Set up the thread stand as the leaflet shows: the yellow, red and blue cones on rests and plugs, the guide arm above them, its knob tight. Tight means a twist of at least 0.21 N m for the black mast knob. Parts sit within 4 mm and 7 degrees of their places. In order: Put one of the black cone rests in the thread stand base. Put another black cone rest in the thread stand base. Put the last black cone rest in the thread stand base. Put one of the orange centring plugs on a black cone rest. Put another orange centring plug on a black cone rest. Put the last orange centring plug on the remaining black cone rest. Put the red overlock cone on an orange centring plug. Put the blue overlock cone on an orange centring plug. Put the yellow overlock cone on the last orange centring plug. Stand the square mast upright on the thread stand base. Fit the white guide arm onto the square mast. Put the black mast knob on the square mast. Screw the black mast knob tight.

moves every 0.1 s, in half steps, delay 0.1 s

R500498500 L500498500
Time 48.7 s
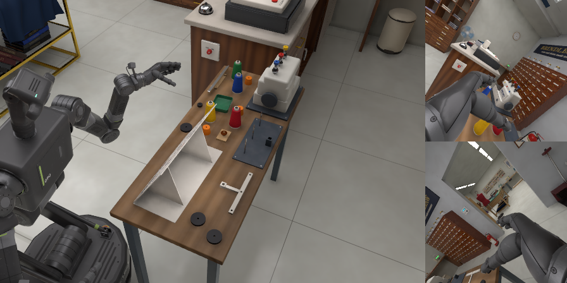C545 R440740357567507574574494433096t515488623i521606624m504606625r487607622l472604602e353802367 L468737583598516491488516402096t515512623i521394624m504394625r487393622l472396602e386806566

R498494499e493494496 L498494499e506500494
R497484501e478480489 L497486501e516496476
R497472501e466464483 L497474501e525488462
R496462501e463450484 L497462501501500498500e524476457
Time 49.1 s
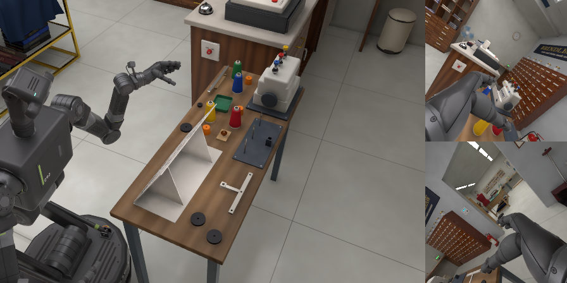C545 R440737358567507574574494433096t515488623i521606624m504606625r487607622l472604602e349798365 L467734583598516491488516402096t515512623i521394624m504394625r487393622l472396602e389805562

R496454499501500498500e465442485 L497452501e524464459
R498444499e468434483 L498444499e529454463
R500442500e474432483 L498444499e527450469
R500450500e478438489 L500450500e516452471
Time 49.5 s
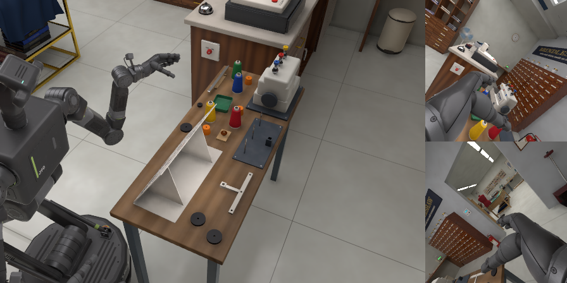C545 R439726358567507574574493433096t515488623i521606624m504606625r487607622l472604602e343785361 L467723583598515491488516402096t515512623i521394624m504394625r487393622l472396602e394796555

R500456500e481444494 L500456500e507454473
R500458500e483446494 L500458500e507456473
R501458503e485448495 L500458500e506456475
R502456501e487446496 L502458501e505454477
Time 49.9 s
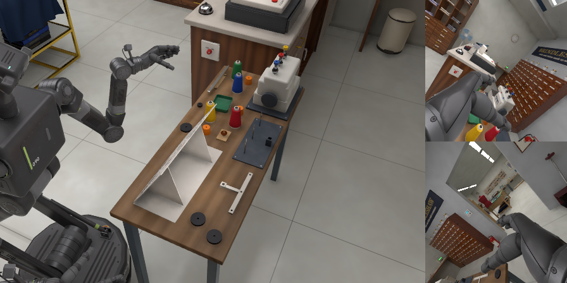C545 R439718357567507574574493433096t515488623i521606624m504606625r487607622l472604602e340777360 L467716583598515491488516402096t515512623i521394624m504394625r487393622l472396602e396789551

R502454501e485444493 L502456501e507452477
R500458500e485446493 L502458501e505454478
R500462500e487450496 L502460501e503456478
R500458500e489448496 L502458501e505454478
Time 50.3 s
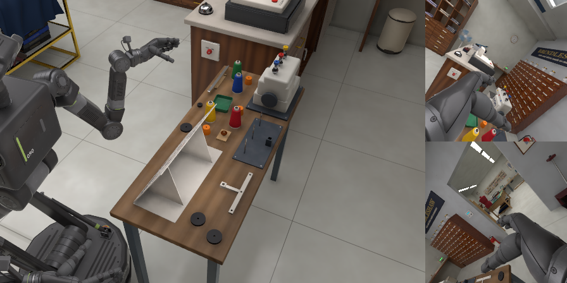C545 R439710358567506574574493433096t515488623i521606624m504606625r487607622l472604602e337766359 L467707583598515491488516402096t515512623i521394624m504394625r487393622l472396602e397780546

R502456501e489446494 L500456500e507452479
R502456501499500502500e490444493 L500456500e507452479
R502460501e489446494 L502458501e504454480
R502458501e487448494 L502458501e506452481
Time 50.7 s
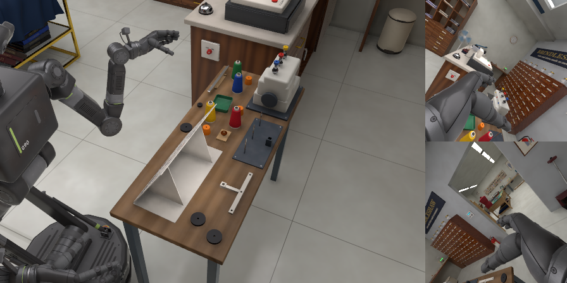C545 R440700357567507574574494433096t515488623i521606624m504606625r487607622l472604602e335752358 L467697583598515491488516402096t515512623i521394624m504394625r487393622l472396602e398768541

R502458501e487446494 L502458501499500502500e507452479
R502456501e485444493 L502458501e509450478
R500458500e483444493 L502458501e509450473
R500462500e483446493 L502464501e505454470
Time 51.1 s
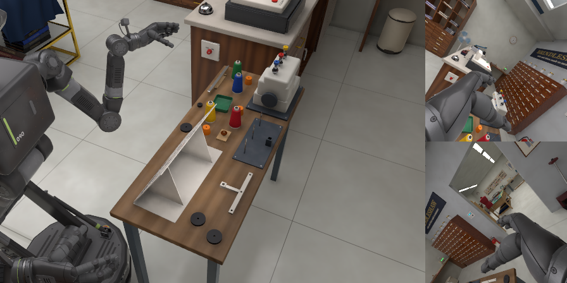C545 R440692357567507574574494433096t515488623i521606624m504606625r487607622l472604602e333744357 L468690583598516491488516402096t515512623i521394624m504394625r487393622l472396602e399760538

R500472500e482452496 L499472502e499460470
R502482501e485466495 L499484502e502474473
Re489482494 Le506486481
hold
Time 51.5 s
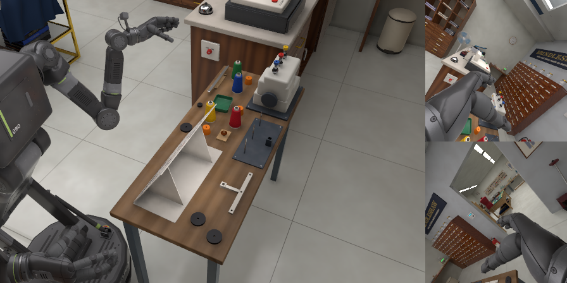C545 R440688357567507574574494433096t515488623i521606624m504606625r487607622l472604602e329734355 L468685583598516491488516402096t515512623i521394624m504394625r487393622l472396602e400752531

hold
hold
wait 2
Li499500500m500504500
Li498500500m500524497r500516501l500505502
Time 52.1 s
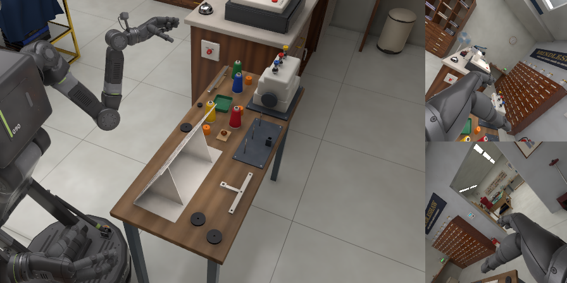C545 R440688357567507574574494433096t515488623i521606624m504606625r487607622l472604602e329734355 L468685583598516491488516402096t515512623i521394624m504394625r487393622l472396602e401752531

Li496500500m501550480r500543492l502529507
Li495500500m502555456r502562465l506558491
Lm502534457r503548448l507558463
Lm501512474l505532455
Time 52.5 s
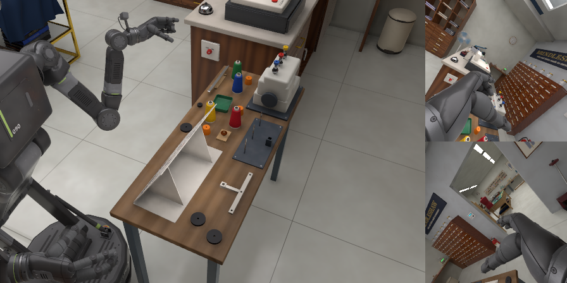C545 R440688357567507574574494433096t515488623i521606624m504606625r487607622l472604602e329734355 L468685583598516491488516402074t515512623i516395624m505452594r488450600l475443603e401752531

R499498502 Lr501503480l501507470
Lm500501495r500500495l500500490
Lr500499496l500500495
L503498499
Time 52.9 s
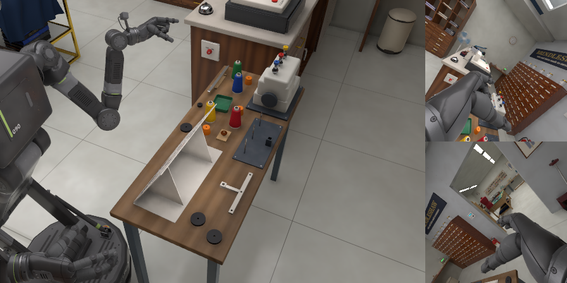C545 R440688357567507574574494433096t515488623i521606624m504606625r487607622l472604602e329734355 L468685583598516491488516402071t515512623i515396624m506456578r490460569l479461564e401752531

L508494488498504499500r500500498
L517490472495510496500r500500499e507496498
L526484452493518496500e507496498
L534480433492524493500e512492495
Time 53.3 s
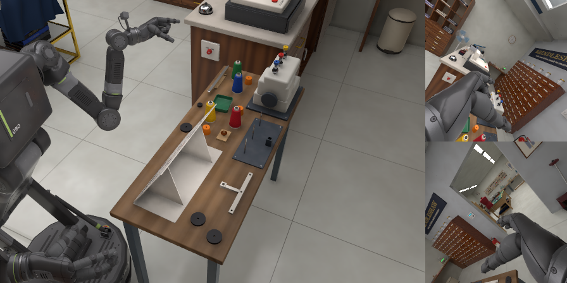C545 R440688357567507574574494433096t515488623i521606624m504606625r487607622l472604602e329734355 L470684579598514486484514402071t515512623i515396624m506456575r490460566l478461560e402751531

L538472414490530493500e518488491
L542470396485536493500e520488490
L541462372485542495500e523482488
L537462354484548497500e523482486
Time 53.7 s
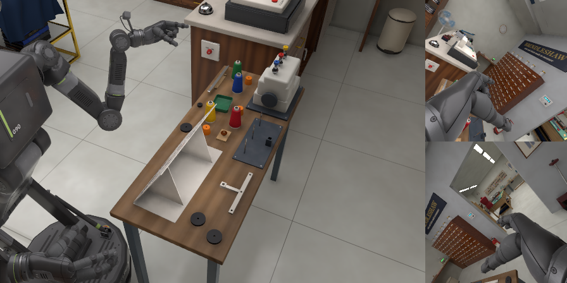C545 R440688357567507574574494433096t515488623i521606624m504606625r487607622l472604602e329734355 L478678559593508464464507407071t515512623i515396624m506456575r490460566l478461560e406749528

L527460338484552499500e526480485
R499498502 L515462322485556501500e528478484
L500464311486558504500e528476484
L482468301489560509500e531472483
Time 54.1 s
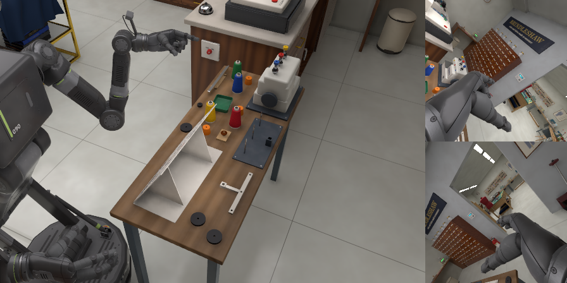C545 R440688357567507574574494433096t515488623i521606624m504606625r487607622l472604602e329734355 L482670524574502433433498426071t515512623i515396624m506456575r490460566l478461560e411744524

L465474297494562513500e531468483
L445478299500562515500e533464481
L427478302507560511500e536458480
L411478314513556506500e540452479
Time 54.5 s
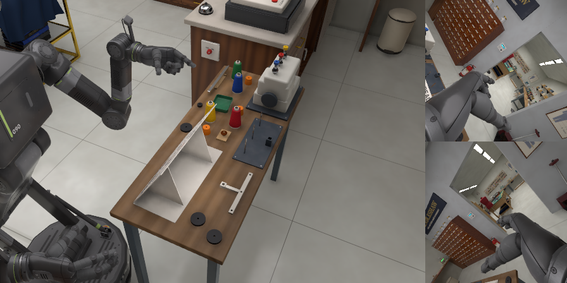C545 R440688357567507574574494433096t515488623i521606624m504606625r487607622l472604602e329734355 L473665481540504409409489459071t515512623i515396624m506456575r490460566l478461560e418737520

L395482325518552502500e542446480
L385492341523548499500e542442482
L382508357528546498500e537440483
L382522376530542497500e535440484
